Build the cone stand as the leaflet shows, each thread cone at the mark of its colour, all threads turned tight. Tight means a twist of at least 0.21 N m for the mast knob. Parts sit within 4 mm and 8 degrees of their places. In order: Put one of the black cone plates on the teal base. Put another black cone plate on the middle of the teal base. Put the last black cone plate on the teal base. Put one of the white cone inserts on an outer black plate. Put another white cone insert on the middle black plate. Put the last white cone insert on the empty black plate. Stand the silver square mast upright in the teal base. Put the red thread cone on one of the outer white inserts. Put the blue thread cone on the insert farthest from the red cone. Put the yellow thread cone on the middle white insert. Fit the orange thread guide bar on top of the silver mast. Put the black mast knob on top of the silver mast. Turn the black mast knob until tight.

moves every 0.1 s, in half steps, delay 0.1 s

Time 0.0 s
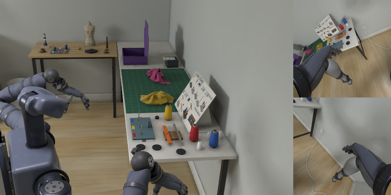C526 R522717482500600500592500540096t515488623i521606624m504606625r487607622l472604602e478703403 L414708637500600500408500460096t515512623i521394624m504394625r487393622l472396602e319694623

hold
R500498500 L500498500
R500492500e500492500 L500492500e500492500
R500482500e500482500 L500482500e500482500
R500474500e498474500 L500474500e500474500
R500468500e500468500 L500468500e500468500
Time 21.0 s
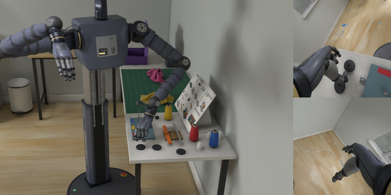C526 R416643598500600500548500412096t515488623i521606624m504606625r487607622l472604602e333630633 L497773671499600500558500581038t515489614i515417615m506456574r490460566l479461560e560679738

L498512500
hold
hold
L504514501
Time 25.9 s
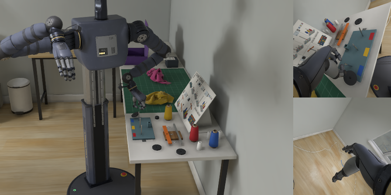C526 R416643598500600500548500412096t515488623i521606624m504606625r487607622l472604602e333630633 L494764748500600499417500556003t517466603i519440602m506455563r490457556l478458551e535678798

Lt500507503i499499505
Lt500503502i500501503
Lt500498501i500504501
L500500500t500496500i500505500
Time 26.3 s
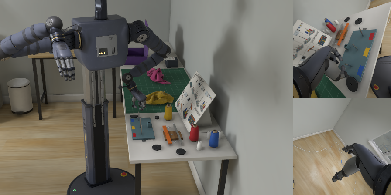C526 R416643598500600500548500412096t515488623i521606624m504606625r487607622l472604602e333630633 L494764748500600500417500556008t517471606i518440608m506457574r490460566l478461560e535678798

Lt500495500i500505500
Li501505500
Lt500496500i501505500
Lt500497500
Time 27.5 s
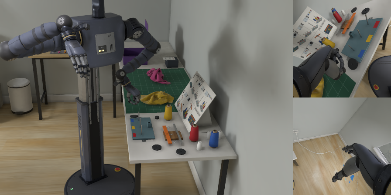C526 R430643610500600500561500421096t515488623i521606624m504606625r487607622l472604602e341630631 L482764770500600500409500542000t518460606i520449608m506456572r490460565l479461559e518678822

Li500502499m500500497r500500497l500500498 B473499538
Lr500499498l500499498 B486500521
R505506489 L506500491m500500498
R504504491 Lt501498499r500499499
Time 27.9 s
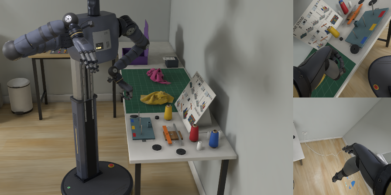C526 R436643619500600500569500427096t515488623i521606624m504606625r487607622l472604602e347630631 L472764784500600499406500534000t517460606i519449608m506456569r490459561l479460556e500678842

hold
hold
hold
R497498503 Lt500499499
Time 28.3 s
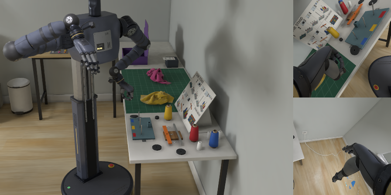C526 R437643618500600500569500427096t515488623i521606624m504606625r487607622l472604602e347630631 L473764782500600500406500534000t518460606i519449608m506456568r490459561l479460555e500678841

Li501501499
hold
hold
hold
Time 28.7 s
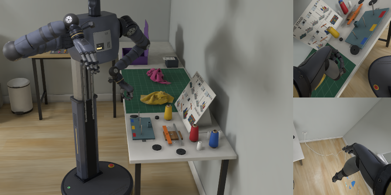C526 R437643618500600500569500427096t515488623i521606624m504606625r487607622l472604602e347630631 L473764782500600500406500534000t517461606i520449608m506456568r490459561l479460555e500678841

L502502499498492501500t500501500i500499500
L506504491493482502500t498512506i498487505m500500503r500500502l500500502
L518510478489468501500t497524508i497473507m500500505
L530516464487458503500t497525506i495471506m500500505r500500502
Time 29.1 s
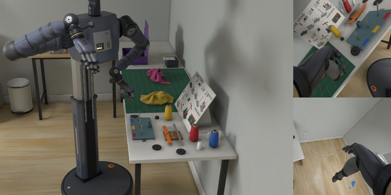C526 R437643618500600500569500427096t515488623i521606624m504606625r487607622l472604602e347630631 L475765780499600495402500520012t516473612i518435613m506456571r490459562l479460557e498680841

L536518456483452504500t499517502m500500503r500500502l500500502
L539520454483450504500i498493500r500500502
L533522459484452504500r500500502e481532479
L525522465484456504500l500501501e481530479
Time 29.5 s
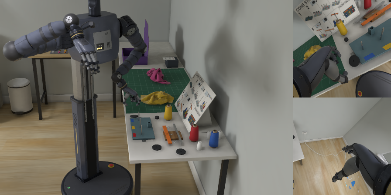C526 R437643618500600500569500427096t515488623i521606624m504606625r487607622l472604602e347630631 L482769771500599483401498488038t515490614i515417615m506457574r490459564l478460558e495685838

L516524477487466503500r500501501
L507522487491478502500r500501501
L503514495496488501500
L500504498500496500500l501500500
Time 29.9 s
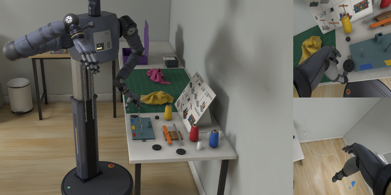C526 R437643618500600500569500427096t515488623i521606624m504606625r487607622l472604602e347630631 L486774766502597475406493466038t515490614i515417615m506457574r490460566l478461559e490690835

hold
L500500500
L500502500
L499514498
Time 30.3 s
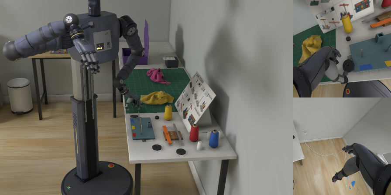C526 R437643618500600500569500427096t515488623i521606624m504606625r487607622l472604602e347630631 L486774766502597476406494465038t515490614i515417615m506457574r490460566l479461559e490691834

L500526494498500500500
L501536490
L501540488
L500534492
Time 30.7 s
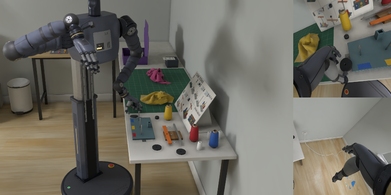C526 R437643618500600500569500427096t515488623i521606624m504606625r487607622l472604602e347630631 L486780764503597475406494465038t515490614i515417615m506457574r490460566l479461559e488693832

L499524496
L500512498
hold
hold
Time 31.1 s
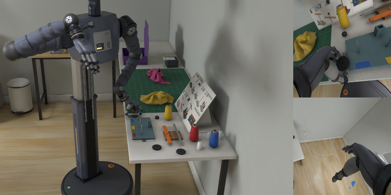C526 R437643618500600500569500427096t515488623i521606624m504606625r487607622l472604602e347630631 L486785763503597475406494465038t515490614i515417615m506457574r490460566l479461559e486696830

Lt501497496i501504494
Lt501495493i501505492
Lt501495494i501504494
L500500500t501496496i501504498
Lt501496499i501505500
